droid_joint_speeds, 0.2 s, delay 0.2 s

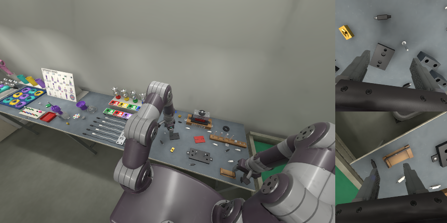R joints 23 26 32 115 3 7 -16, 326 -300 130, 0 1 -100, 18 98 1, 50. L joints 3 42 24 94 -1 20 -46, 448 208 104, -1 1 -100, 71 71 0, 84. Torso joints 798. Base. Camera 14 30 871, 60 26 -76, 39 -92 0

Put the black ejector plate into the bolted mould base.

[0.00, 0.00, 0.00, 0.00, 0.00, 0.00, -0.01, 0.46, -0.12, 0.25, 0.00, -0.21, -0.04, -0.06, -0.06, 0.11, 0.000, 0.000, 0.000, 0.00]
